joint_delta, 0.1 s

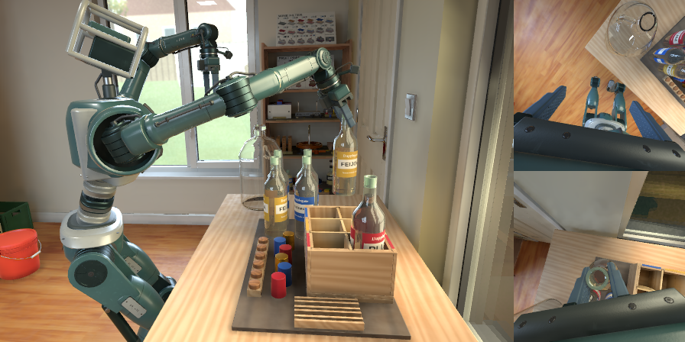R joints 113 29 -98 50 -90 78 26, 690 -292 365, 50 -6 -87, -10 -99 1, 28. L joints 154 29 -121 88 -38 99 -132, 390 151 459, 0 0 -100, 0 -100 0, 110. Torso joints 382. Base. Camera 30 -1167 509, 36 89 -26, 92 -38 -3

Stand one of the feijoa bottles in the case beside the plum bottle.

R539564501547494534508472 L502503500505500499502500 B500500500
